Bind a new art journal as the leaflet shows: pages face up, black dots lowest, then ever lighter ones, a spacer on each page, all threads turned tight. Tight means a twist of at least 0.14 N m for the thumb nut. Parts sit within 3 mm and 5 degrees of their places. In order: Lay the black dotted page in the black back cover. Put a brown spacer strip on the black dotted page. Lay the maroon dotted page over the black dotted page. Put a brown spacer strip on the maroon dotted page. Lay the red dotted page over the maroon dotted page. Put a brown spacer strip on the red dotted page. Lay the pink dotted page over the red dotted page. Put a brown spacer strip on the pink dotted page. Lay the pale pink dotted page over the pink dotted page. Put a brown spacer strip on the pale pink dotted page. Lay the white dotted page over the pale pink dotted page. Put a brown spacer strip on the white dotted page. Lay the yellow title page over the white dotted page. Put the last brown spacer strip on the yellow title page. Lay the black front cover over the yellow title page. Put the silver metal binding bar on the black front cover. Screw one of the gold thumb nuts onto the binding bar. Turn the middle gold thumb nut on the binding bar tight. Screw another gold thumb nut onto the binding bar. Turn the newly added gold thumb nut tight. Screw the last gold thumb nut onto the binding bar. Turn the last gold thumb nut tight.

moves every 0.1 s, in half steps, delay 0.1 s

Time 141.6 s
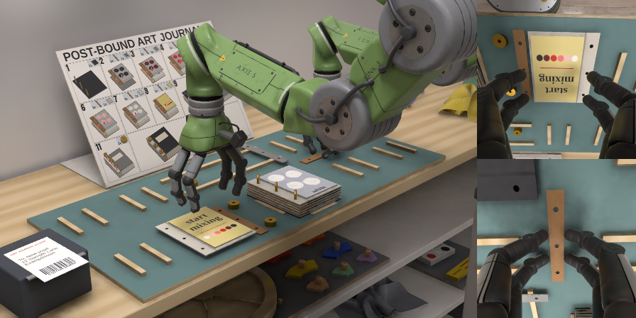C523 R545652628500600500567500425019t519483646i518517646m482518646r482482646e594585568 L484636538500600500425500433076t518546647i518454647m482454647r482546647e537580483

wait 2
Ri500500501
Rt500504500i500496500m500496500r500504500
hold
Rt500505500i500495500r500504500
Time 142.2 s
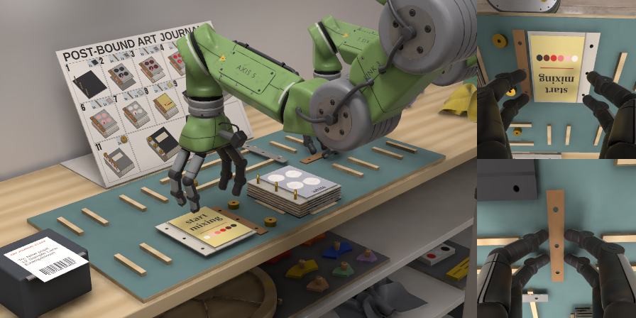C523 R545652628500600500567500425017t519484646i518517646m482517646r482484646e594585568 L484637538500600500425500433076t518546647i518454647m482454647r482546647e537580483

R501504498500500500500t500505500i500495500m500495500r500504500
Ri500495500m500495500r500504500
Rt499500500i500495500m500495500r500504500
Rt500499500i500498500m500494500
Rt500503498i500493497m500494497r500504498
